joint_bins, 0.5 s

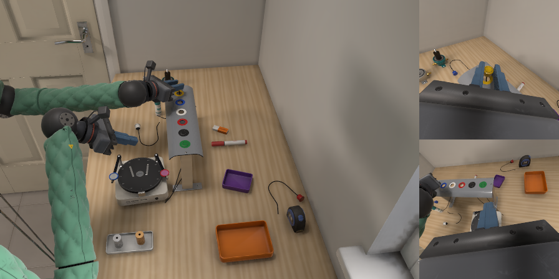R joints 16 25 -58 138 -23 -100 60, 538 -36 282, 81 -8 -58, -10 -100 -1, 0. L joints 15 26 -35 111 -29 -70 62, 795 214 221, 89 30 -35, 32 -95 -1, 20. Torso joints 923. Base. Camera 341 -825 1078, 35 61 -71, 88 -48 1

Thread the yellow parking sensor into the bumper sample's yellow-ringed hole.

128 128 128 128 128 128 128 0 128 128 128 128 128 129 128 1 128 128 128 128
